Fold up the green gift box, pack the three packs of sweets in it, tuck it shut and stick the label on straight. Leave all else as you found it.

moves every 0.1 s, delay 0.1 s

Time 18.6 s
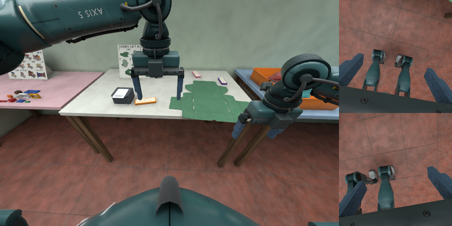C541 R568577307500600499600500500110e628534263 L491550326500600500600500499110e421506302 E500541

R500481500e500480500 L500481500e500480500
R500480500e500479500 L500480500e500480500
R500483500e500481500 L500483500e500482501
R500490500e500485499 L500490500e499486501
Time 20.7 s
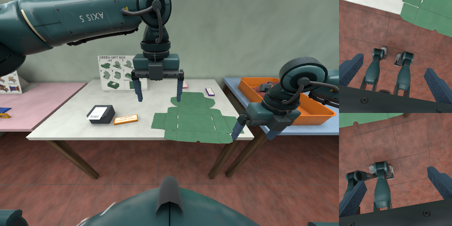C541 R568579307500600500600500500110e630535265 L491552326500600500600500499110e423508306 E500541

B552463488
B551464489
B548467489
B544470490
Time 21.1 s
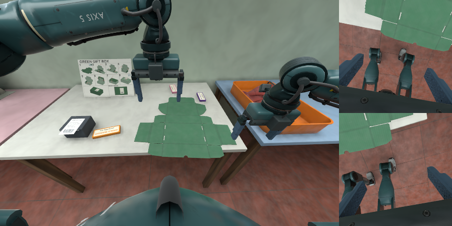C541 R568579307500600499600500500110e629535265 L491552326500600500600500499110e423508305 E500541

B539473492
B534476493
B527481494
B521486495
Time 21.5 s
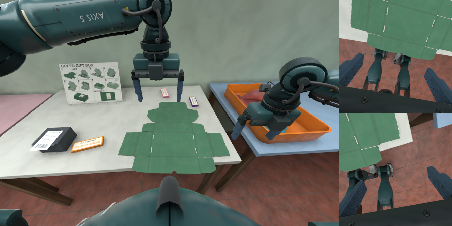C541 R568579307500600499600500500110e628535263 L491552326500600500600500499110e422508303 E500541

B513492497
B505497499
hold
hold
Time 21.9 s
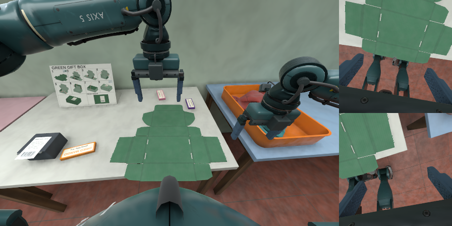C541 R568579307500600499600500500110e628535263 L491552326500600500600500499110e421508302 E500541

hold
hold
hold
hold
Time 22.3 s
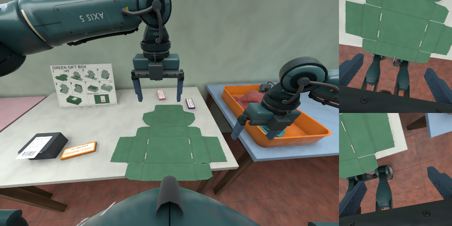C541 R568579307500600499600500500110e628535263 L491552326500600500600500499110e421508302 E500541

R495513515500500500482 L487521510500500500482
R491527531500500500463 L474542520500500500464
R488533537 L468551524
R488533536500500500460 L470550523500500500460
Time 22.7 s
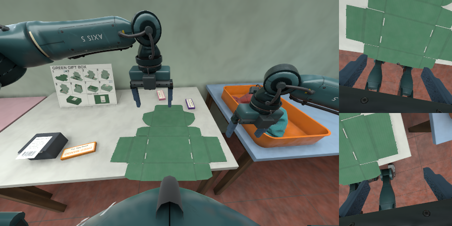C541 R565588318500600499600500500088e624537271 L482567332500600500600500499089e414517303 E500541

R489532535501500500468 L471549522500500500467
R490532535501500500460 L470549522500499500460e482524497
R489532536501500500467 L470549523501499500467e486520497
R489532536501500500460 L470549523501500500460
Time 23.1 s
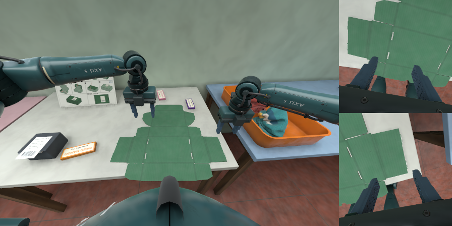C541 R561602333500600499600500500052e616543283 L469589342500600500600500500053e406528302 E500541

R489532536501500500467 L470549523500500500467
R489531536501499500464 L470548523500500500460
R489531536 L470548524501500500465
R489531535501500500475 L470548523
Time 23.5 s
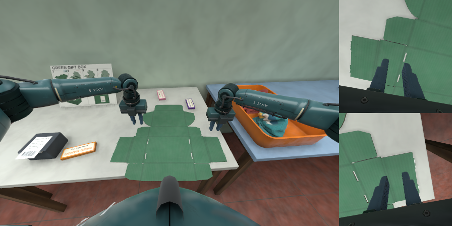C541 R556616349500600499600500500016e605549293 L456610352500600500600500500017e403539302 E500541

R490533531 L473549520
R493531525 L479545517
R496519515 L488528510
R499506505
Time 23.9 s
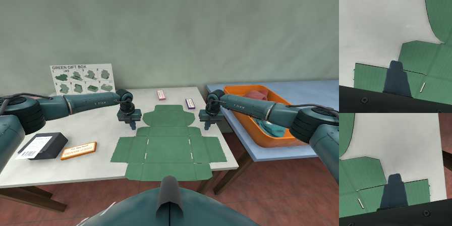C541 R553628359500600499600500500000e594555299 L446628359500600500600500500000e405548302 E500541

hold
hold
R497509501 L497510502
R496517501 L494520504
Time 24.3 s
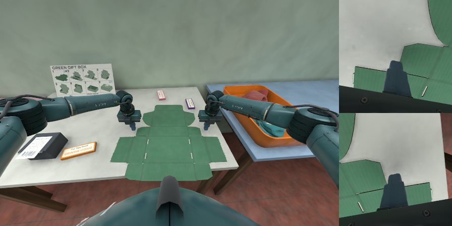C541 R552630359500600500600500500000e593556299 L446630360500600500600500500000e405549302 E500541

R497517500 L495519503
R500511500 L499511501
R500507500 L500507500
R500505500 L500505500
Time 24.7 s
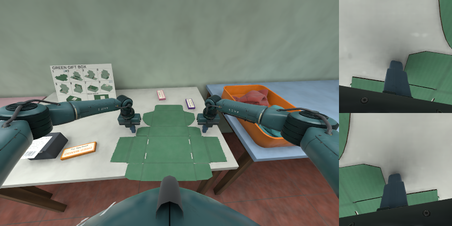C541 R552635360500600500600500500000e592558300 L444635361500600500600500500000e406552303 E500541

hold
hold
R496503499 L504503500
R492501500 L508501501
R487501500 L512501501500500499500
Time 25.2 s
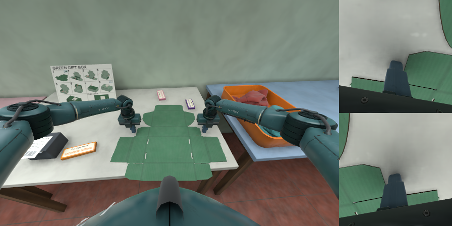C541 R551635360501600500600499500000e591558300 L445635361499600500600501500000e407552303 E500541

R488500500 L512501500
R492498499 L507498499
R491495499 L508495499
R491489500500500502500 L509489500
